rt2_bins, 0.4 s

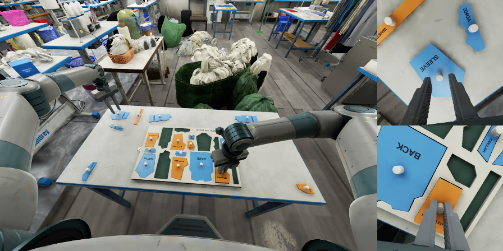R 385 -131 38, 0 0 -100, 33 -95 0, 12. L 737 520 49, 1 0 -100, -84 54 -1, 32. Base. Head 4 49. Camera 134 6 626, 66 4 -75, 7 -100 0

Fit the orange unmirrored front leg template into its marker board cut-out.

0 128 128 122 128 128 128 254 129 128 110 128 128 128 192 128 128 128 128 128
